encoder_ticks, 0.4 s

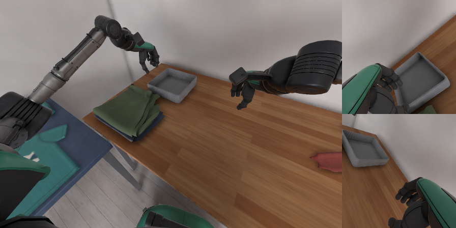R joints 124 49 -112 124 -121 58 -108, 507 -83 989, 13 3 -99, 96 26 14, 40, tips 15 19 124, 21 74 125, 4 75 125, -13 75 122, -28 77 109. L joints 65 54 -39 92 66 -68 6, 625 278 1003, 13 -5 -99, -93 34 -14, 40, tips 15 -19 124, 21 -74 126, 4 -74 125, -13 -74 122, -28 -77 110. Torso joints 228. Base. Head 17 40. Camera 143 26 1277, 63 23 -74, 29 -96 -4
3454,2611,769,3458,669,2707,815,40,15,19,124,21,74,125,4,75,125,-13,75,122,-28,77,109,2791,2661,1605,3100,2804,1270,2116,40,15,-19,124,21,-74,126,4,-74,125,-13,-74,122,-28,-77,110,228,0,0,2048,2244,2504

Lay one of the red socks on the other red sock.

3454,2606,770,3457,669,2709,817,41,15,19,124,21,74,125,4,75,126,-13,75,122,-28,77,109,2789,2664,1606,3100,2806,1273,2113,40,15,-19,124,21,-74,125,4,-74,125,-13,-74,122,-27,-77,110,228,-23,-93,1970,2244,2504
